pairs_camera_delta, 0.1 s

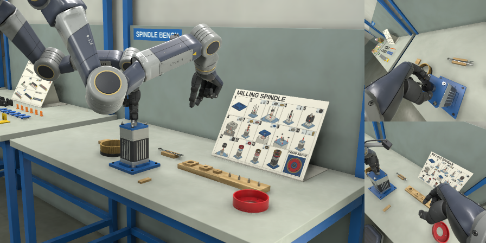R 40 -59 1304, -31 87 38, 49 -19 85, 9, tips 15 30 124, 15 65 126, 6 43 74, -10 40 66, -21 39 60. L -178 -27 1597, 0 98 22, 19 22 -96, 27, tips 14 -23 125, 24 -65 125, 7 -66 126, -9 -40 66, -21 -39 60. Base. Camera 1382, 1 -98 -22

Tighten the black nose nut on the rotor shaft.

R: position x=+0 y=+0 z=+0 grip=+1 thumb thumb_x=+0 thumb_y=+0 thumb_z=+0 index index_x=+0 index_y=+0 index_z=+0 middle middle_x=+0 middle_y=+1 middle_z=+0 ring ring_x=+0 ring_y=+0 ring_z=+0 little little_x=+0 little_y=+1 little_z=+0 | L: position x=-1 y=+1 z=-1 rotation rx=+0.1 ry=-6.7 rz=-0.9 grip=-4 thumb thumb_x=+1 thumb_y=-4 thumb_z=-1 index index_x=-1 index_y=+3 index_z=+0 middle middle_x=+0 middle_y=+1 middle_z=-1 ring ring_x=+0 ring_y=+0 ring_z=+0 little little_x=+0 little_y=+0 little_z=+0 | base forward=+0 left=+0 turn_left=+0.0
